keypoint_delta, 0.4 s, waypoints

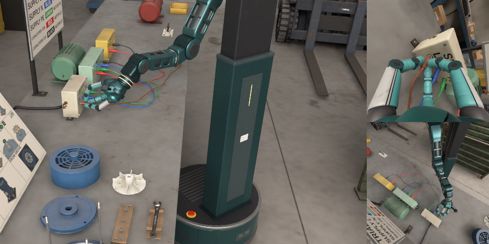R -322 755 1463, -87 48 4, -20 -44 88, 12, tips 0 -17 151, 7 4 148, -15 8 152. Base. Camera 815, 3 49 87, 100 -5 0

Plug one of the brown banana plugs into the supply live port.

R517539500475445494481435506t500499500i508505504m498501501 B500500500
